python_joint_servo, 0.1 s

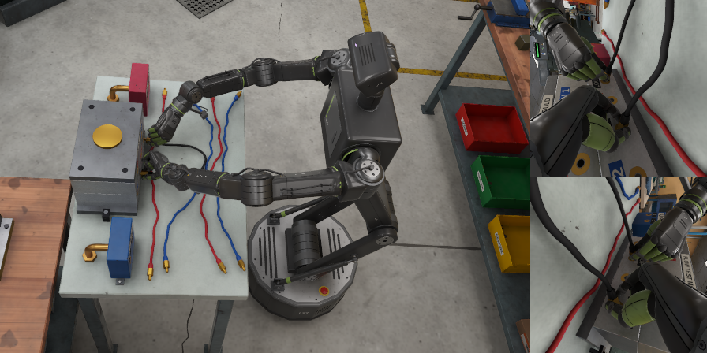R joints 51 25 -48 70 68 -41 -85, 676 -109 55, 74 -2 -67, 2 100 -1, 1, tips 23 37 123, 16 61 125, 7 46 62, -10 43 55, -22 42 51. L joints 94 12 -136 61 38 10 16, 685 33 57, 71 -2 -70, 3 100 0, 3, tips 20 -35 123, 16 -59 125, 6 -45 63, -10 -43 55, -22 -42 50. Torso joints 462. Base. Camera 551 1049 1620, -15 -54 -83, -99 5 14
right.servo_j([0.883, 0.432, -0.835, 1.214, 1.190, -0.717, -1.477])
right.gripper.move(0.001)
right.move_thumb(0.023, 0.037, 0.123)
right.move_index(0.016, 0.061, 0.125)
right.move_middle(0.007, 0.046, 0.062)
right.move_ring(-0.010, 0.043, 0.055)
right.move_little(-0.022, 0.042, 0.051)
left.servo_j([1.645, 0.215, -2.382, 1.062, 0.666, 0.172, 0.284])
left.gripper.move(0.003)
left.move_thumb(0.020, -0.035, 0.123)
left.move_index(0.016, -0.059, 0.125)
left.move_middle(0.006, -0.045, 0.063)
left.move_ring(-0.010, -0.043, 0.055)
left.move_little(-0.022, -0.042, 0.050)
torso.move(0.462)
base.move(0.000, 0.000, 0.000)

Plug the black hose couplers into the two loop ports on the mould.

right.servo_j([0.884, 0.433, -0.832, 1.215, 1.189, -0.715, -1.475])
right.gripper.move(0.000)
right.move_thumb(0.020, 0.070, 0.106)
right.move_index(0.023, 0.027, 0.107)
right.move_little(-0.021, 0.042, 0.051)
left.servo_j([1.640, 0.211, -2.384, 1.044, 0.666, 0.173, 0.284])
left.gripper.move(0.000)
left.move_thumb(0.021, -0.069, 0.106)
left.move_index(0.023, -0.025, 0.106)
